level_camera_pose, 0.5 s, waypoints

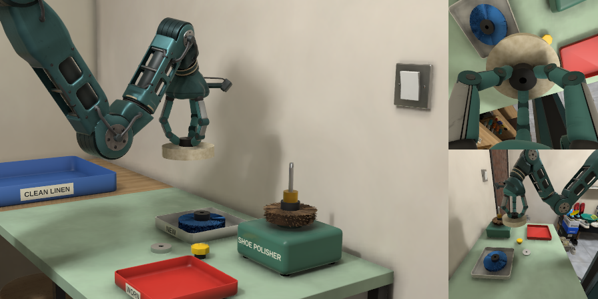R -81 224 1430, 1 100 0, -29 0 -96, 34, tips 0 -25 151, 21 12 151, -22 12 151. Base. Camera 479, 0 17 99, 100 -1 0
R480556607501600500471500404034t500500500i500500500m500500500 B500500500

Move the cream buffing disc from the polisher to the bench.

R448568620500600500496500400019t500521490i474483483m526484484
